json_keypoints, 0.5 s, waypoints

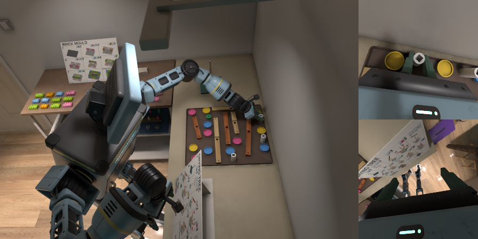R 431 -199 403, 0 0 -100, 0 -100 0, 110. L 608 616 39, 65 26 -71, 35 -94 -2, 24. Base. Camera 727 -471 1274, -35 56 -75, 91 39 -12
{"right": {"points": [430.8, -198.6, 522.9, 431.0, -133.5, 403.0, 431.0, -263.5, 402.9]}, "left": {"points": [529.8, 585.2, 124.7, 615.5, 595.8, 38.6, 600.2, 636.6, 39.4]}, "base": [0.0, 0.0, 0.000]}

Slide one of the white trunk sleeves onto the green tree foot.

{"right": {"points": [430.7, -198.8, 523.1, 431.0, -133.8, 403.1, 430.9, -263.8, 403.0]}, "left": {"points": [518.6, 587.2, 162.2, 602.4, 604.3, 76.2, 589.3, 636.5, 76.9]}}
